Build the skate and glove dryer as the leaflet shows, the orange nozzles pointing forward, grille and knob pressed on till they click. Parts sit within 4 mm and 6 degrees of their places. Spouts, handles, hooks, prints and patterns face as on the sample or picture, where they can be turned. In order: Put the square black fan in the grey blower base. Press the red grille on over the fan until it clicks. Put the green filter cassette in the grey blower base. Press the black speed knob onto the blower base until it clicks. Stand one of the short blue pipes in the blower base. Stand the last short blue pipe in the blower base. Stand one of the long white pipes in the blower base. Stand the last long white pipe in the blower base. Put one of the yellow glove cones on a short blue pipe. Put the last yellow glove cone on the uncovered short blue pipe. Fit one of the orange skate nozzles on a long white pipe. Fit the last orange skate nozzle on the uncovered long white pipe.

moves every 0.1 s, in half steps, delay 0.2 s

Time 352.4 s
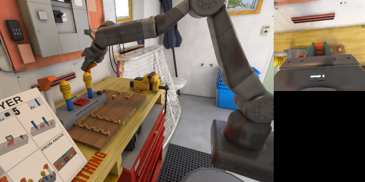C523 R433544427437572528541500591033e544484385

R498492501
R509482498
R520468490500502500540
R540448478501504502540
R553432469501504504527
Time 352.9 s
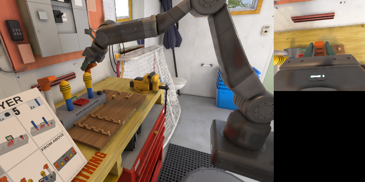C523 R435543427437573528541500591052e545483385

R548438461501504504500
R531458457
R510482451
R499494445500498500500
R503490436
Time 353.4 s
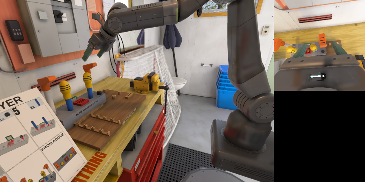C523 R447529416436571531543500590090e560474379

R511480434501496502500
R515476447
R510482469
R502492487500498500500
hold
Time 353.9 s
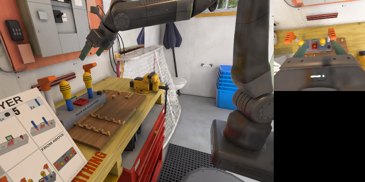C523 R450525401435570530541500591090e567471374

hold
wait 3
R496498498
hold
hold
hold
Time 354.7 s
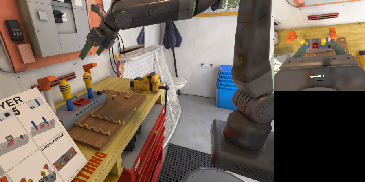C523 R451524399434569530541500591090e568470374

hold
hold
hold
hold
hold
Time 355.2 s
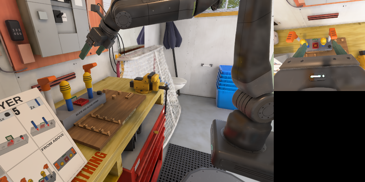C523 R451524399434569530541500591090e568470374

hold
hold
hold
hold
hold
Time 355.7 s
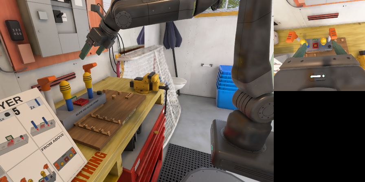C523 R451524399434569530541500591090e568470374

done
